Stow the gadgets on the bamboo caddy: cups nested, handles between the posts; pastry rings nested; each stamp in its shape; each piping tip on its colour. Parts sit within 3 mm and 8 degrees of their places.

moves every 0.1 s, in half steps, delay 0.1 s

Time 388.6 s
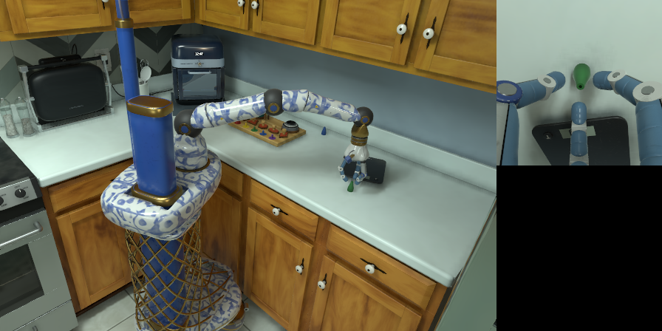C529 R612688556503600494459507591034t500475647i522512647m478512647e529614565

R500532500
R500514500
R500506500
hold
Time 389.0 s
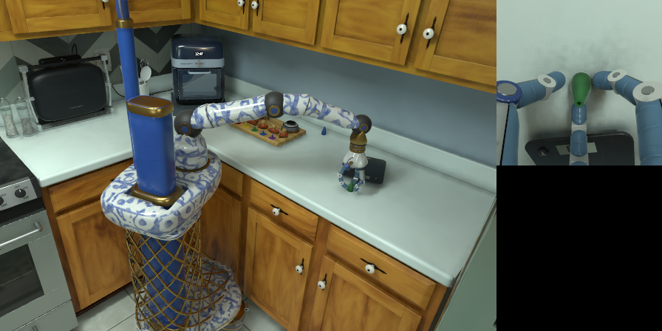C529 R612694556503600493459507591034t500475647i522512647m478512647e530616565

hold
R500498500500498500500t500503500i498499500m503499500
Rt500505500i496498500m505498500
Rt500505500i496498500
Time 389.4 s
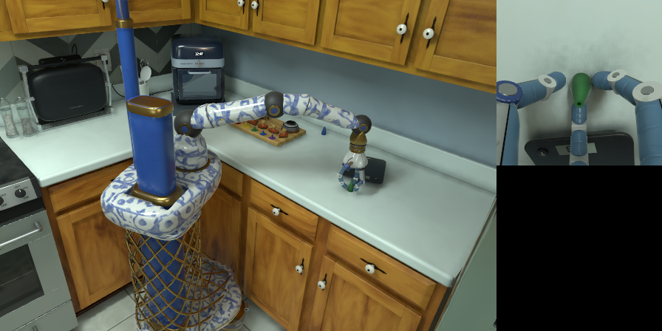C529 R612694556503600493458507591032t500476647i521512647m479512647e530616565

Rt500505500i496498500m505497500
Rt500505500i496498500m504497500
Rt500505500i496497500m504497500
Rt500505500i496497500m505497500
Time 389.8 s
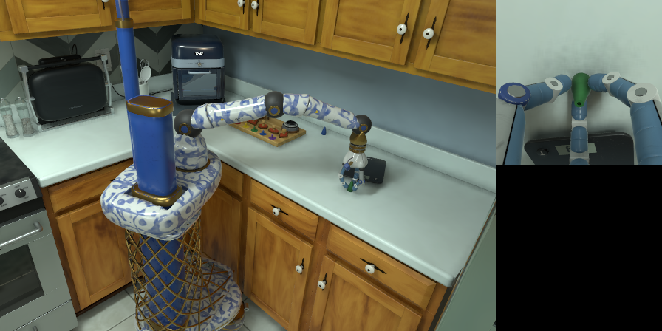C529 R612694556503600493458507591020t500483647i516509647m484509647e530616565

Rt500505500i495497500m505497500
Rt500501499i498499499m502499499
Rt500504497i494497496m506497496
Rt500507496i490494494m510494494
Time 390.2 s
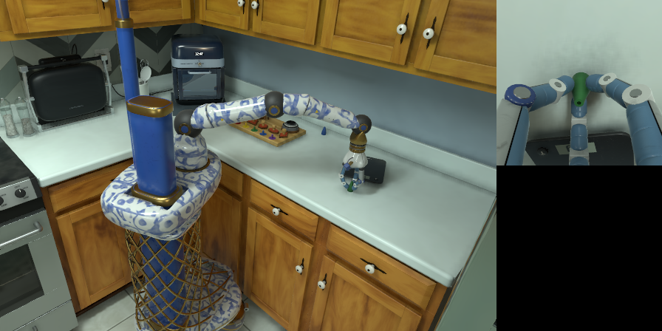C529 R612694556503600494458507591016t500485647i515508647m486508647e530616565

Rt500508496i488494494m511494494
Ri489494494
hold
hold
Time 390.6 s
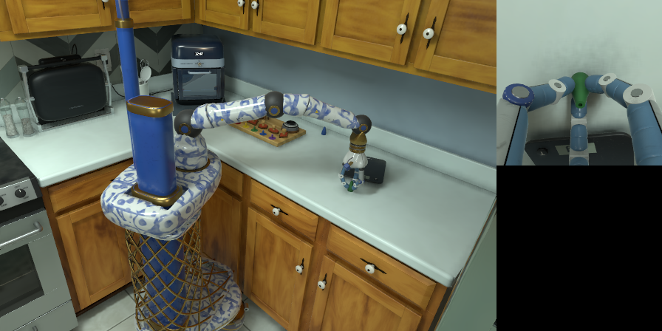C529 R612694556503600493458507591014t500486646i514507646m487507646e530616565

R499488502
R498474503
R489458515
R477450528500498500500
R464448546500496500500
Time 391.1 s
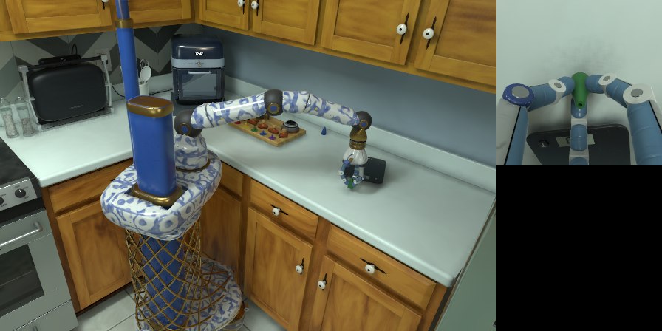C529 R611689557503600494458507591014t500486646i514507646m487507646e529613565

R453452560502494501500
R445470571502494501500
R438486578502494501500
R433496585500494503500
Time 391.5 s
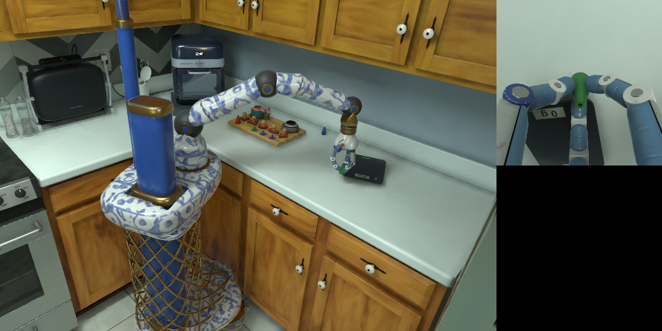C529 R603680568504600494455507589014t500486646i514507646m487507646e521597569

R431498588500492503500
R431498588502492501500
R432498586502492501500
R432498586502492501500
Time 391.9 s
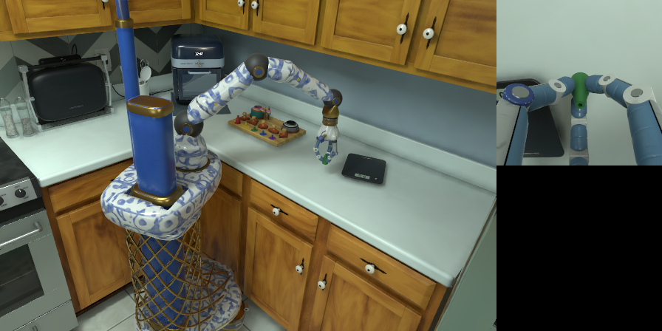C529 R588680587504600495451507587013t500486646i514507646m487507646e512585576

R433498588502492501500
R432498589502494501500
R432498586500494503500
R432498586500492503500
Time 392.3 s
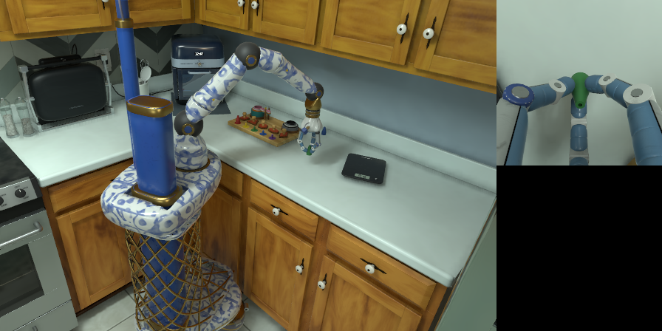C529 R574679605504600495446506584013t500486646i514507646m487507646e504578583

R432498586503492502500
R431500588503492502500
R431498588502492501500
R433498588502492501500
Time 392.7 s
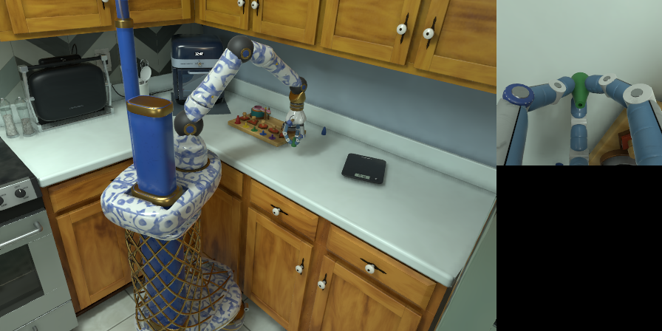C529 R560679623504600497442505581013t500486646i514507646m487507646e497574589

R433498588502492501500
R432500586502494501500
R432498586502494501500
R432498586502492501500
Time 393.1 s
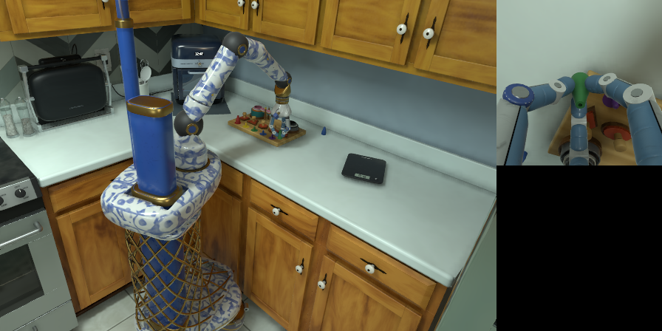C529 R545679642504600497437504578013t500486646i514507646m487507646e492572596

R433498588502492501500
R433500588502492501500
R433500588502492501500
R439502577502494501500
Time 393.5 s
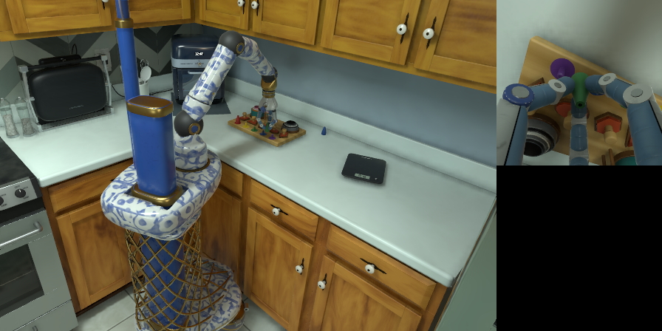C529 R531679660503600498433504574013t500486646i514507646m487507646e489573604

R451504563503494500500
R465506544m511495494
R476504529
R485502517
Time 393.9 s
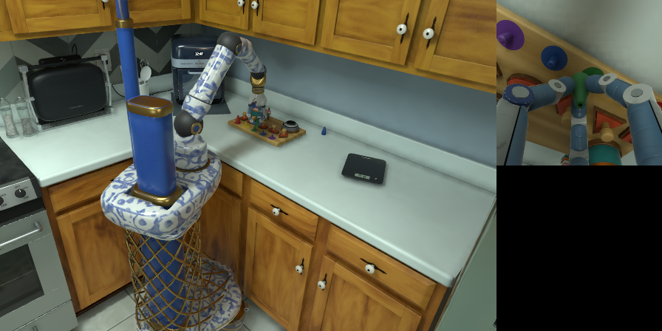C529 R520679674503600499430503572013t500486646i514507646m487507646e487575611

R492502511500498500500
R495500506
R498500503
hold
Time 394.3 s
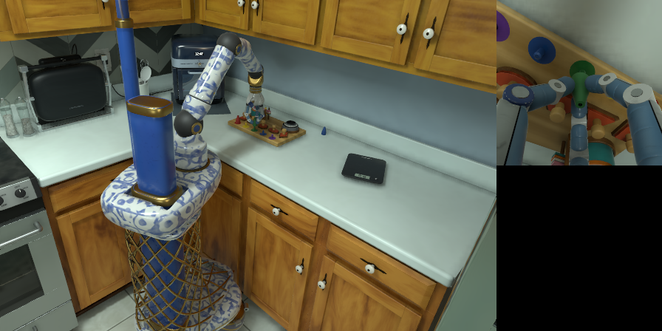C529 R518680677503600499430503571013t500486646i514507646m487507646e487576613

hold
R500502503503500502500
R500504503502500504500
R500504500
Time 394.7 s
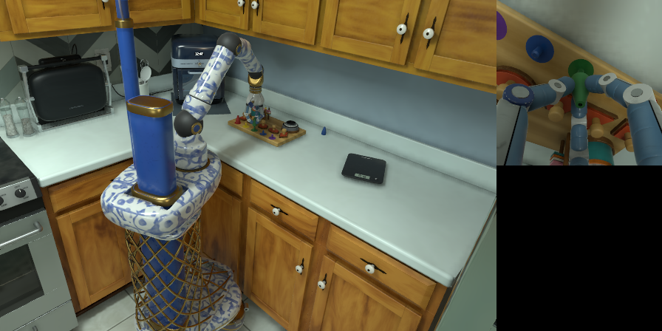C529 R518680677502600500430502571013t500486646i514507646m487507646e487576612

R500504500
R500504500502500501500
R500506500
R500508500
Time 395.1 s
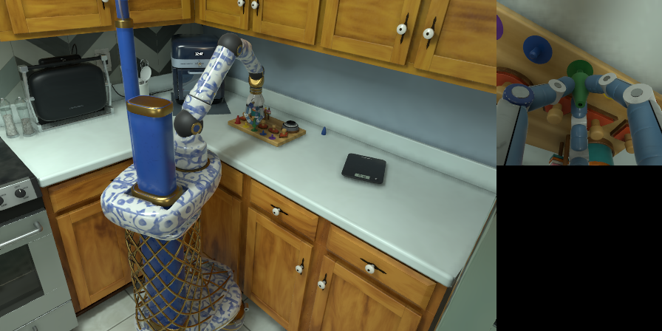C529 R518681677501600500430501571013t500486646i514507646m487507646e488577613

R500510500
R500516500
R500524500
R500520500
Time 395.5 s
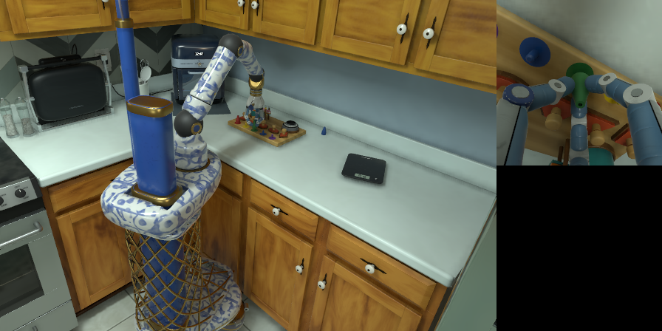C529 R518684677501600500430500571013t500486646i514507646m487507646e488578613

R500512500
hold
hold
hold
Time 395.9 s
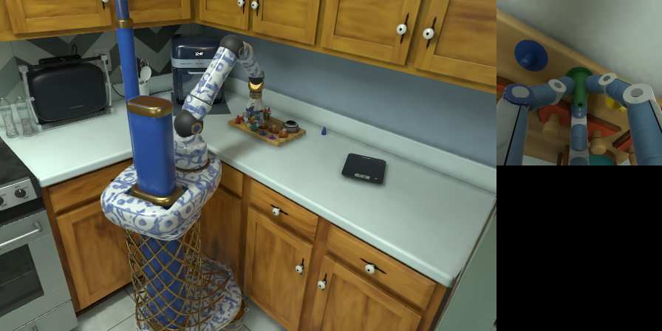C529 R518687677501600500430501571013t500486646i514507646m487507646e489579614

Rt500497500i502501500m498501500
hold
Rt500497500i502501500m497501500
Rt500496500i502502500m498502500
Rt500496499i502502499m498502499
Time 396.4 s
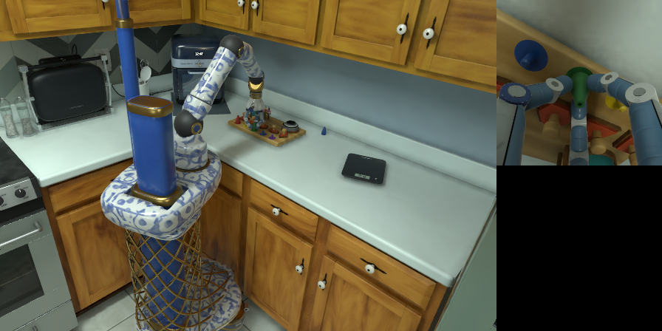C529 R518687677501600500430501571018t500483646i516508646m485508646e489579614

Rt500496500i502502500m498502500
Rt500494501i503502500m497502500
Rt500494501i504502500m496502500
Ri504502501
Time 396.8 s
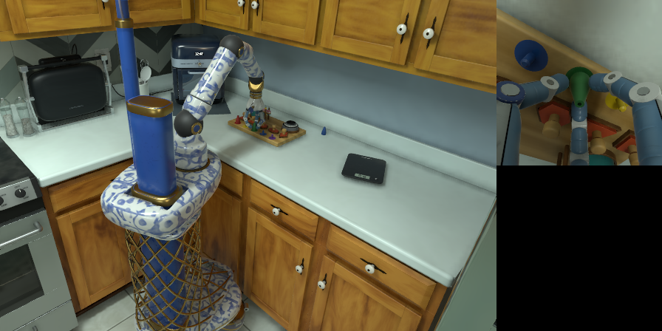C529 R518687677501600500430501571025t500478646i518510646m483510646e489579614

Ri504502501m496502501
Rm496502501
hold
R500498500i499500500m499500500
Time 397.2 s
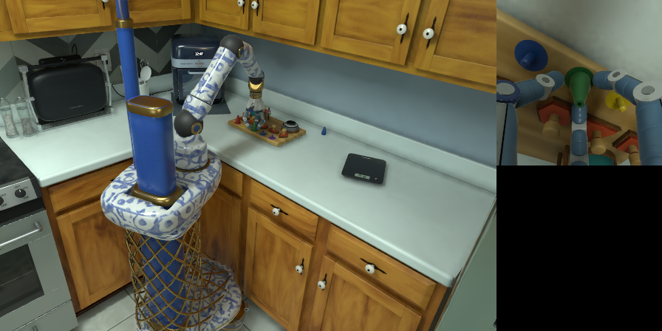C529 R518687677501600500430501571035t500474646i522512647m479512646e489579614

R500488500t500501500i499500500
R497476498
R487462498
R471456496
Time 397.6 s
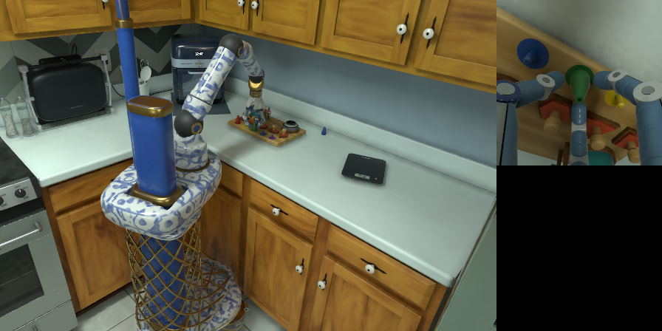C529 R518684677501600500430501571035t500474646i522513647m478512647e488578613

R445466494500498500500
R423482490500496500500
R407494489
R399500488497496500500
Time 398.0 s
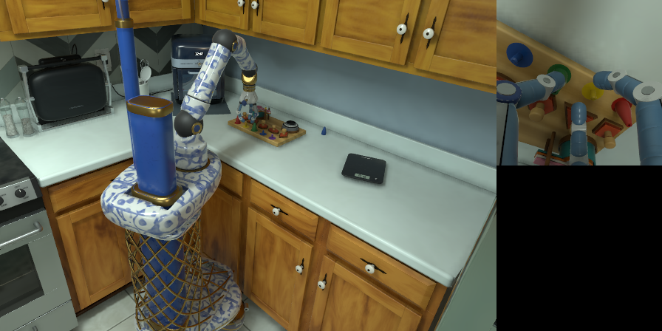C529 R507677676502600501429500570035t500475646i522513647m478512646e481572610

R395504488499496502500
R393506486499496502500
R393504486499496502500
R395504488499496502500
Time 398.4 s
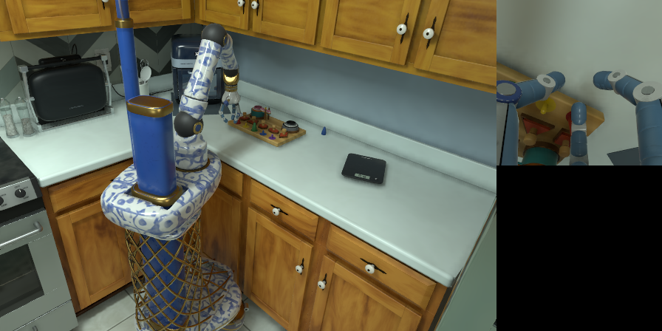C529 R486678673502600501427501568035t500475646i522513647m478512646e472568607

R395504488499496502500
R395504488499496502500
R395504488500496503500
R395504488500496503500
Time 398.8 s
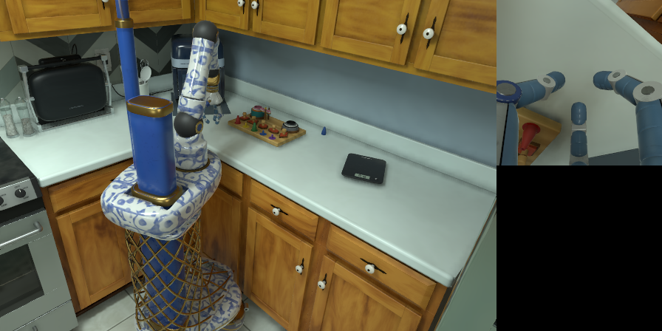C529 R463679670502600500425501566035t500475646i522513647m478512646e464565606

R395504488499496502500
R393504486499496502500
R393504486502496501500
R395504488502496501500
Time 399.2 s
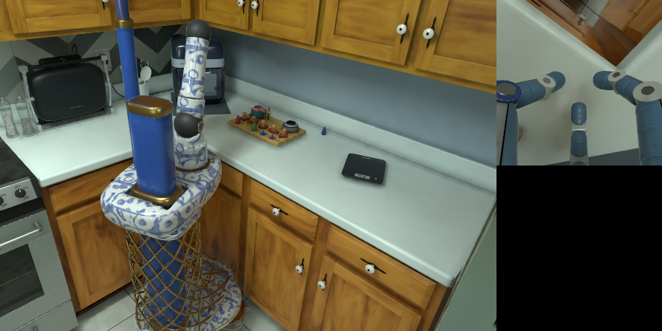C529 R441680668501600500423501564035t500475646i522513647m478512646e457565607

R395504488499496502500
R394504489499496502500e478510526
R395504488500496503500
R395502488500496503500
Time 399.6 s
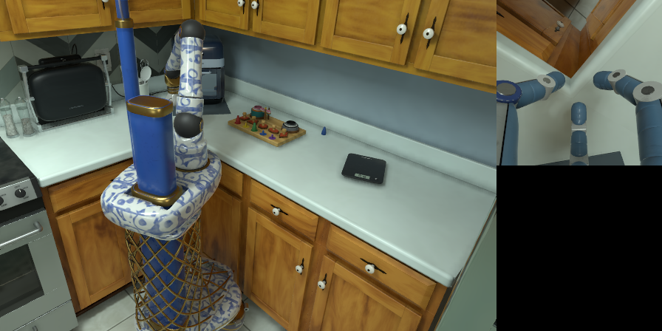C529 R419681665501600500422501562035t500475646i522513647m478512646e451566611

R393504486500494503500
R397504489
R404504489500496503500
R417502491
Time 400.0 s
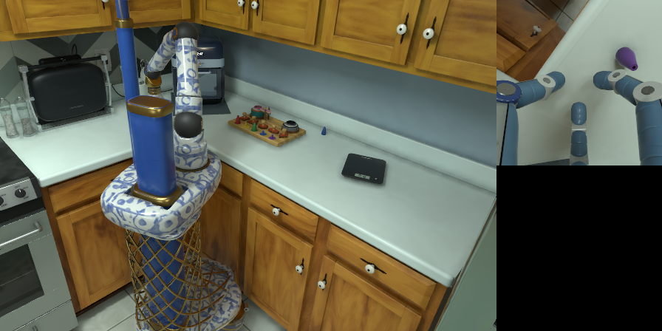C529 R397682662501600500420501559035t500475646i522513647m478512646e444570617

R440500493
R464500496500498500500
R484500495
R496500499
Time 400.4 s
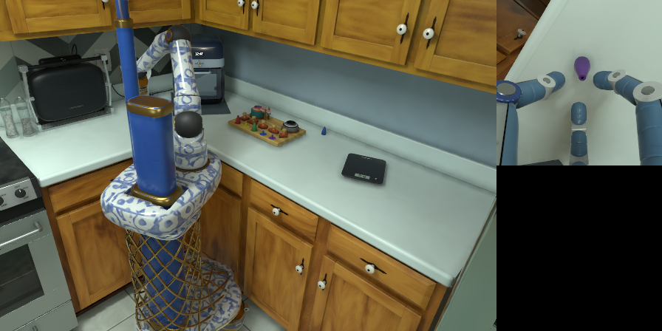C529 R383682661501600500419501558035t500475646i522513647m478512646e437573621

hold
hold
R501510498
R501522498
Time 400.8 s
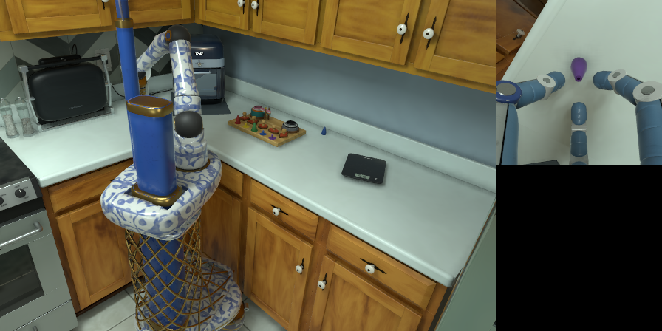C529 R383682661501600500418501558035t500475646i522513647m478512646e437573621

R501540498
R500552500
R500546500
R500532500502500501500
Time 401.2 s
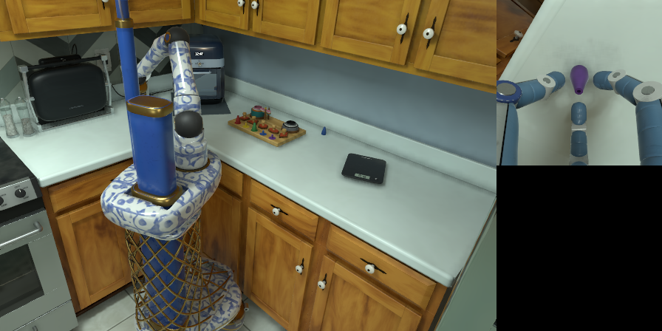C529 R383690660501600499418501558035t500475646i522513647m478512646e435576624

R501514498
hold
hold
hold
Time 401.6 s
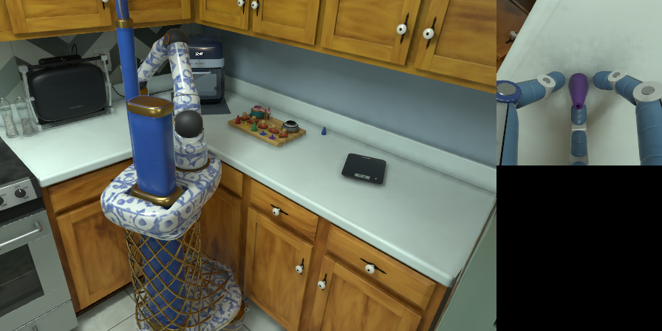C529 R383694660500600500418500558035t500475646i522513647m478512646e434577626

R500500500t500504500i495497500m504498500
hold
Rt500504500m504498500
Rt500504500i495497500m504498500
Rt500504500i495497500m504498500
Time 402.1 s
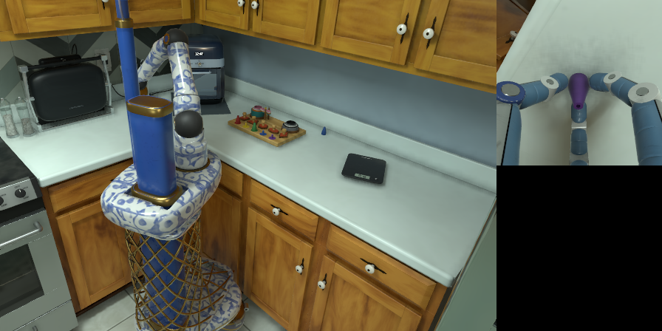C529 R383694660500600500418500558026t500478646i518510647m481511647e434577626

Rt500504500i495497500m504498500
Rt500504500i495497499m504498500
Rt500504500i495497499m504498500
Rt500501500i497498499m502499499
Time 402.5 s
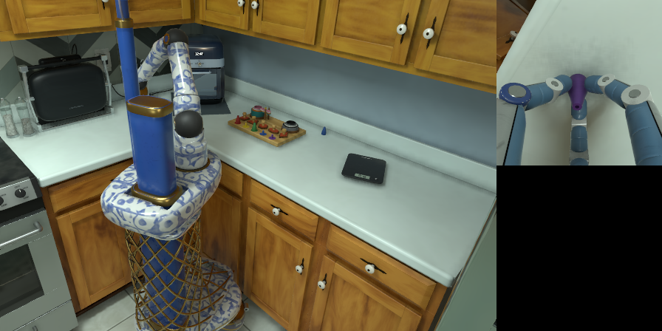C529 R383694660500600500418500558016t500483647i513507647m485509647e434577626

Rt500504497i493496496m506496496
Rt500505497m507496495
Ri493496496m507496496
Rt500505498i493496496m508496496
Rt500506497i492495495m509495496
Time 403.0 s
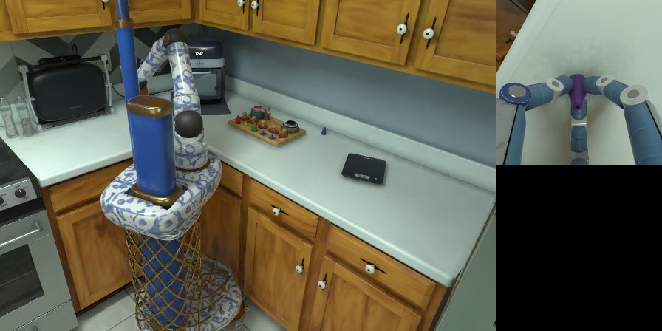C529 R383694660500600500418500558015t500483646i511506646m486508646e434577626

Rt500507497i490495495m510495496
R500492500t500508497m510495495
R502480501
R513468499
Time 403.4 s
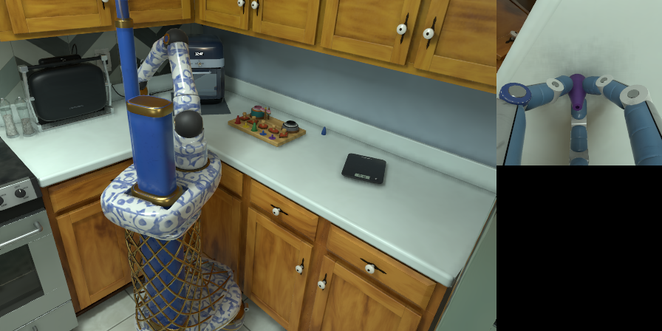C529 R383694660500600500418500558014t500484646i511506646m486508646e434577626

R528456498
R548452495
R568454498
R587466497
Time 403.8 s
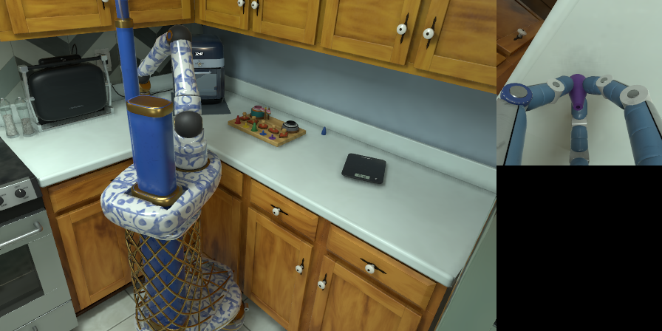C529 R388685660500600501418500558014t500484646i511506646m486508646e439572620

R600482496
R607494496m510493495
R611500497
R612500496498500499500
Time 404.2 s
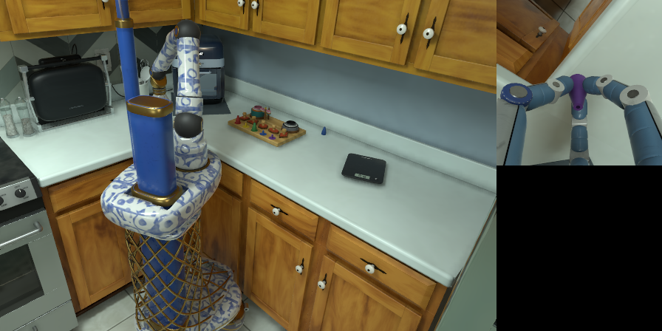C529 R408681660499600501418499558014t500484646i511506646m486508646e448566610

R612498496
R612498496498500499500
R612500496
R612500496
